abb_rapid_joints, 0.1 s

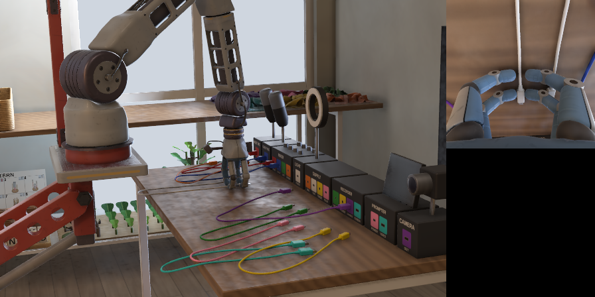R joints -26 49 121 0 10 -61, 674 195 -2, 1 0 -100, 5 100 0, 13, tips 18 -14 131, 18 15 130, -18 14 131, -18 -15 131. Torso joints 446. Base. Camera 85 -1744 527, 27 94 -20, 96 -28 -3
MoveAbsJ [-25.6,49.2,120.8,-0.5,9.5,-61.3], vmax, fine, tool0;
g_MoveTo 13.2;
Set_thumb [18.5,-14.3,130.6];
Set_index [18.4,14.9,130.5];
Set_middle [-18.4,14.4,130.7];
Set_ring [-18.4,-14.7,130.7];
Set_torso [446.2];
Set_base [0.0,0.0,0.0];

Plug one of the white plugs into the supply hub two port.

MoveAbsJ [-25.5,49.6,120.7,-0.5,9.3,-61.3], vmax, fine, tool0;
g_MoveTo 6.3;
Set_thumb [18.5,-11.3,130.6];
Set_index [18.4,9.9,130.5];
Set_middle [-18.4,10.5,130.8];
Set_ring [-18.4,-9.7,130.7];
Set_base [0.1,0.0,0.0];
